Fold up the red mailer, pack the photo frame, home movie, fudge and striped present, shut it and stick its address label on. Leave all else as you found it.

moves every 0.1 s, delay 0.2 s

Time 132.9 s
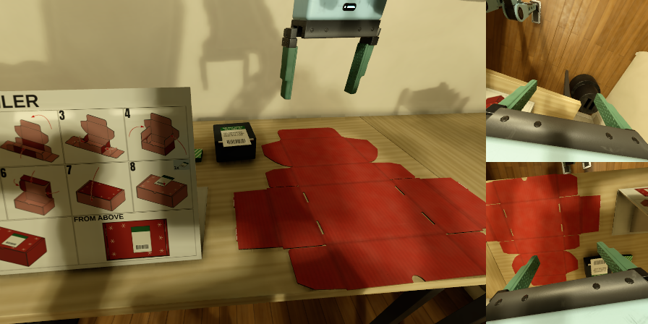C536 R532530334500600499402500479110e589503290 L361553244500600501402500479110e432510270 E487536

hold
R500498500 L500498500
R500493499e499502504 L500494500e496505503
R500487499e499501506 L500488499e494505505
R500483500e498495505 L500483499e495499503
R500479500e497489503 L500479500e496493501
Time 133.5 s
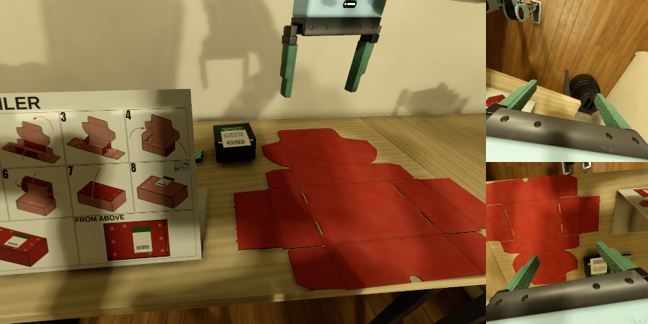C536 R532530334500600499402500479110e588504291 L361553244500600501402500479110e431511271 E487536

R500474499501500500500e496483500 L500475500501500500500e496490499
R500472500e495478497 L500472500e495488498
R500475500e496478497 L500475500e496488498
R500479500e498479497 L500479500e498487499
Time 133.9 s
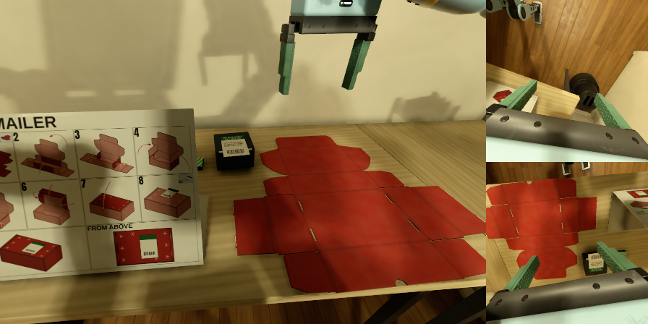C536 R531529336500600500402500479110e586510295 L360552247500600502402500479110e428519274 E487536

R500480500e498479497 L500480500e499485498
R500481500e498480497 L500481500e499486498
R500480500e498480497 L500481500e499486498
R500479500e498479497 L500479500e499485498
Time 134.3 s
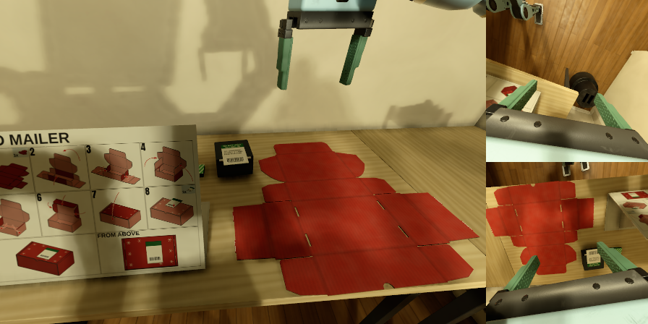C536 R531528339500600500402500479110e584509295 L360551249500600502402500479110e427522276 E487536

R500479500e498479497 L500479500e499484498
R500479500e498479497 L500479500e499484498
R500479500e498479497 L500478500e499484497
R500480500e498479497 L500480500e499484497
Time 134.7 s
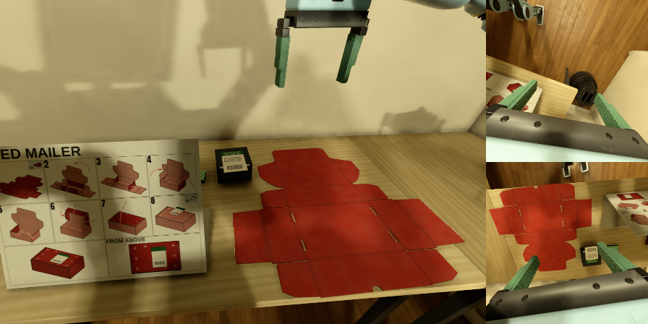C536 R530528341500600500402500479110e583510297 L359551252500600502402500479110e426525277 E487536

R500479500e498479497 L500480500e499484497
R500479500e498479497 L500479500e499483497
R500480500e498479497 L500480500e500483496
R500485501e499481497 L500484500e501486496
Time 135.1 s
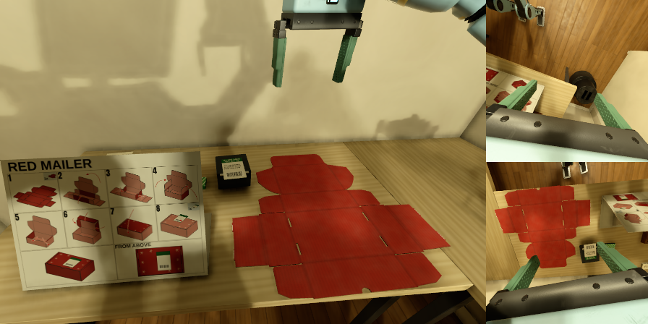C536 R529528344500600500402500479110e581510299 L358552255500600502402500479110e424528280 E487536

R500490501499500500500e499485497 L499489501e501491497
R500497502e499493499 L499496501499500500500e499499499
R500502502 Le498503500
hold
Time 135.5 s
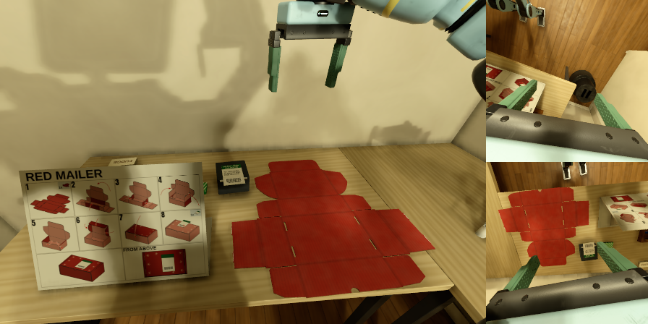C536 R529532348500600500402500479110e579511301 L357555259500600502402500479110e424531282 E487536

hold
hold
hold
B500499500
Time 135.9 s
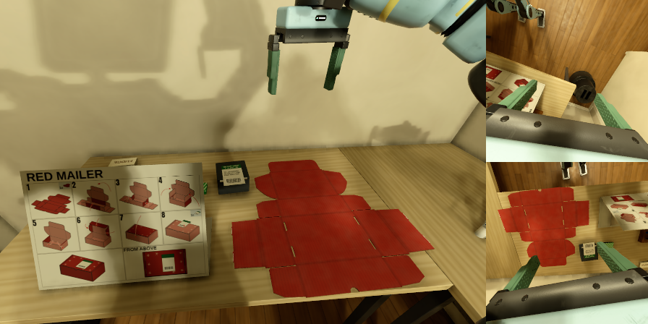C536 R528533349500600499402500479110e579512302 L357556259500600501402500479110e423532282 E487536

B498495498
B496490496
B494485494
B492481492
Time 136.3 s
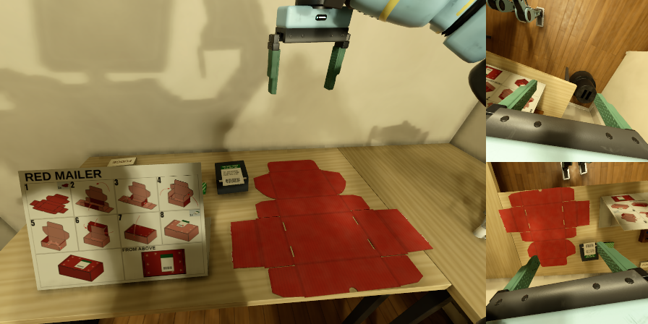C536 R529533349500600499402500479110e579512302 L357556259500600501402500479110e423532282 E487536

B490476490
B489472488
B488470487
B487467486
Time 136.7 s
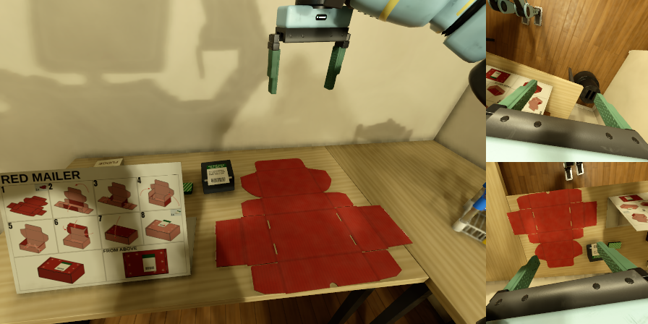C536 R529533349500600499402500479110e578512302 L357556259500600501402500479110e422532282 E487536

B486465485
L501500500 B485465485
B485465485
B485465485
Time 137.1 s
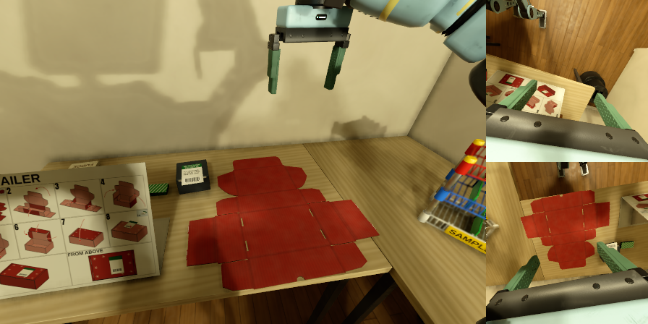C536 R529533349500600499402500479110e577512302 L357556259500600501402500479110e421532282 E487536

B486466485
B487467486
B488470488
B489473489
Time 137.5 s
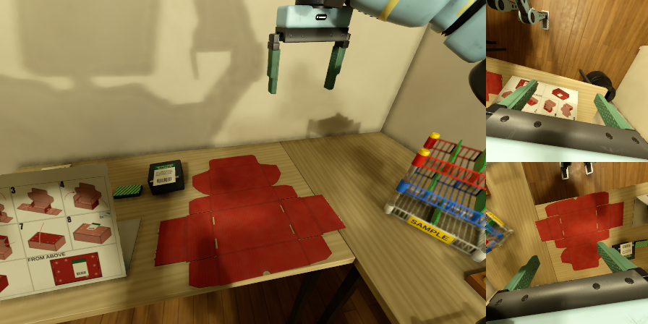C536 R528533349500600499402500479110e577512302 L357556259500600501402500479110e421532282 E487536

B491477490
B493482492
B494486494
B496491496
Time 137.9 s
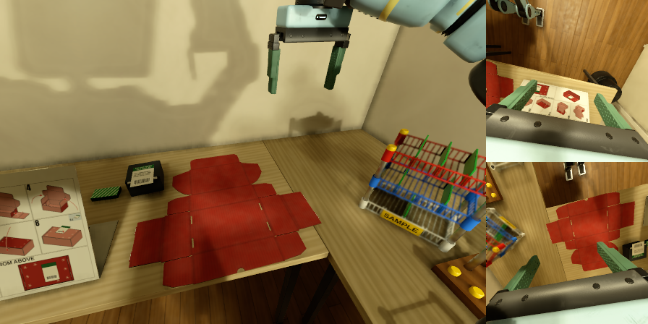C536 R528533349500600499402500479110e577512302 L357556259500600501402500479110e422532282 E487536

hold
hold
hold
hold
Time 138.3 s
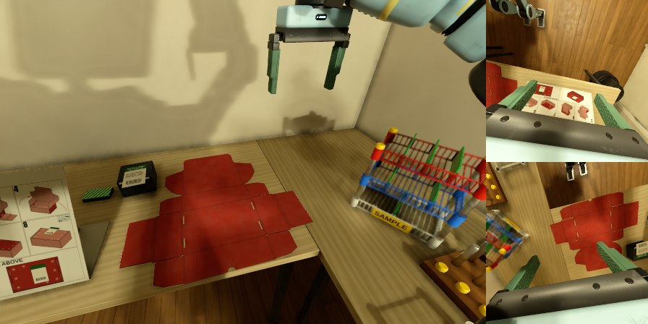C536 R528533349500600499402500479110e579512302 L357556259500600501402500479110e423532282 E487536

hold
E501501
E511514
E531538
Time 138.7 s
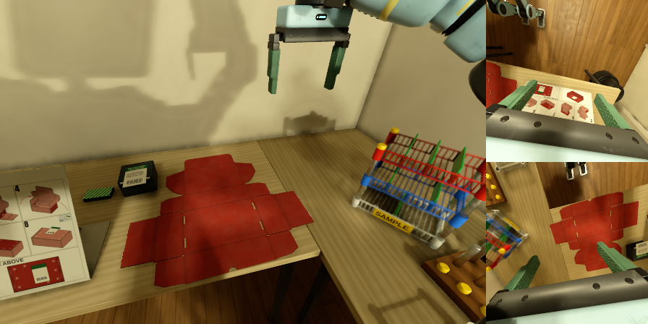C536 R528533349500600499402500479110e579512302 L357556259500600501402500479110e423532282 E487536

E550563
E558573
E548560
hold
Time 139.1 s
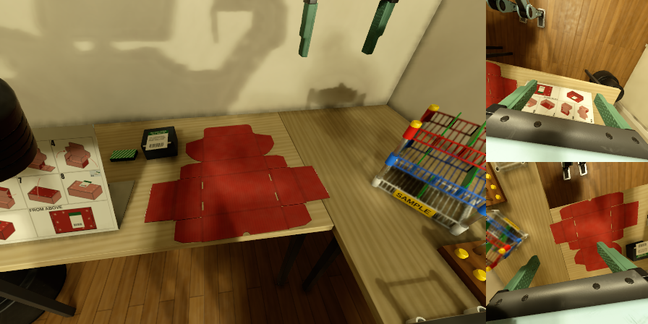C546 R545529345500600499400500492110e589508291 L363552280500600501400500493110e432528294 E495546

hold
hold
hold
hold
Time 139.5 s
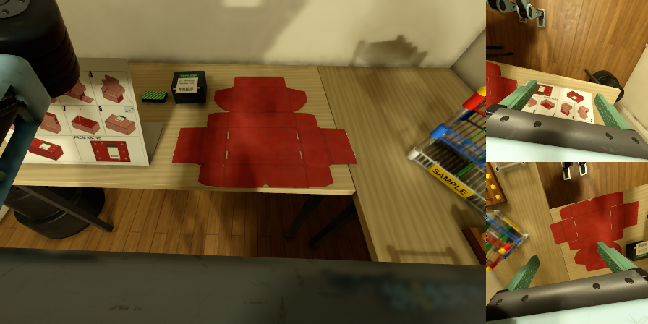C555 R560525340500600499400500505110e597504281 L371548299500600501400500506110e441525304 E502555

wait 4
L499499499499502501500
L498498497498503501500
L497498496498504502500
L496497495498504502500e497504501
L496496495497505502500e496508502
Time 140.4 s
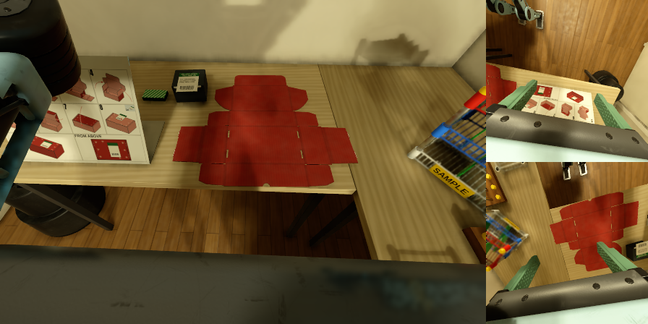C555 R561525340500600499400500506110e597504281 L371548299499600499400499509110e441525304 E502556

L495495494495507503500e496506501
L495494493495508503500e497505501
L495493492494509504500e497506501
L495493491493510504500e496510502
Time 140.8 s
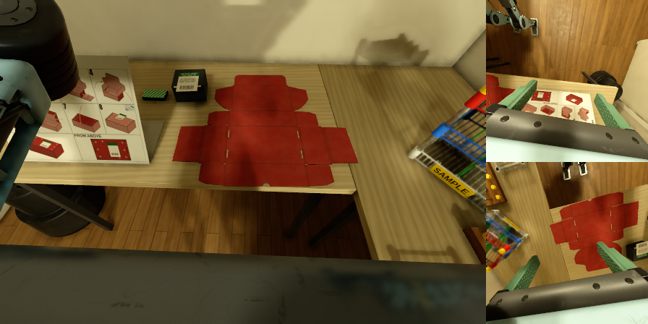C555 R561526340500600499400500506110e597504281 L369546297495600495402496517110e440527305 E502556

L494490490493511504500e495506501
L495491489491511503500e495507501
L495488490490512503500e494508501
L495487490489513503500e494509501
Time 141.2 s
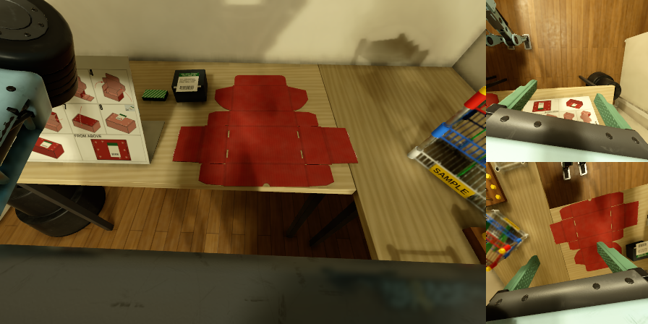C555 R561525340500600499400500506110e597504281 L367543293487598487406492533110e438530305 E502556

L496487489488513503500e493511501
L497485488487514502500e493512501
L497485489486514502500e493513501
L498483489485514501500e493512501
